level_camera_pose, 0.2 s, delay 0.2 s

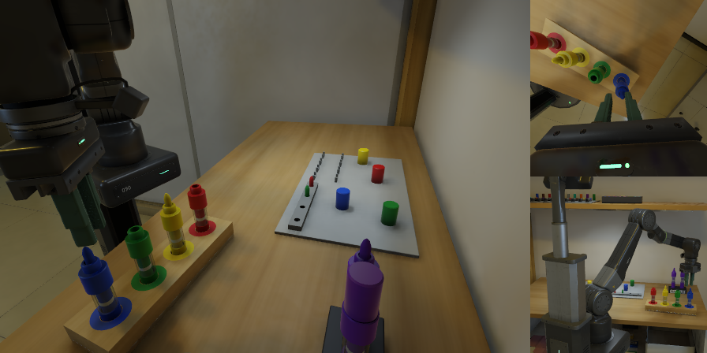R -222 196 284, 0 100 1, 19 1 -98, 23. Base. Camera 370, -2 44 90, 100 5 0
R444549321500600501519501402023 B500500500

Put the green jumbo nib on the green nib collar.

R459548336500600500519500402027
